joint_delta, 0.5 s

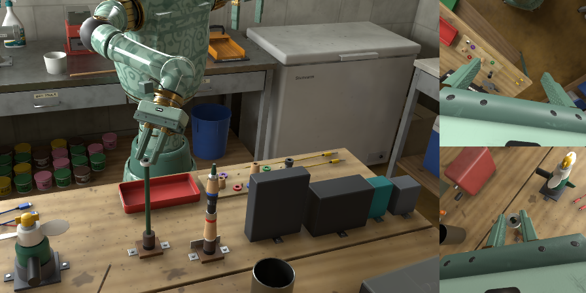R joints 108 54 -111 62 84 -94 -64, 590 -617 273, 19 -68 -71, -96 -27 0, 25. L joints 131 7 -93 82 164 -118 115, 412 -18 431, 0 0 -100, 0 100 0, 110. Torso joints 357. Base. Camera 1258 -1224 827, -53 69 -50, 77 63 5

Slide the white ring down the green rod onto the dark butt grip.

R385470465455438638535475 L501500500500501499500500 B500500500
